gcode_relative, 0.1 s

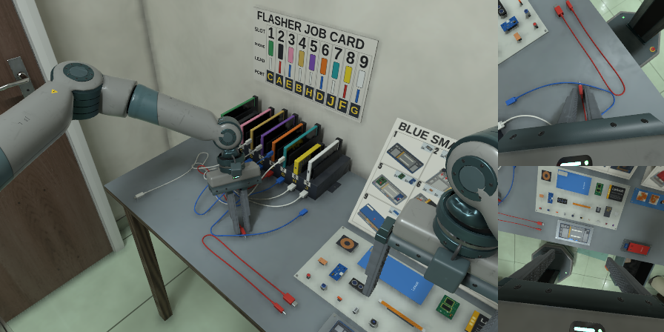R 490 -325 288, 0 0 -100, 0 -100 0, 128. L 632 117 15, -17 -30 -94, -87 49 0, 18. Base. Camera 156 -313 756, 59 50 -64, 64 -77 -1

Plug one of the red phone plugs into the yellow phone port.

T2 G91 G1 X-0.3 Y0.1 Z-0.6
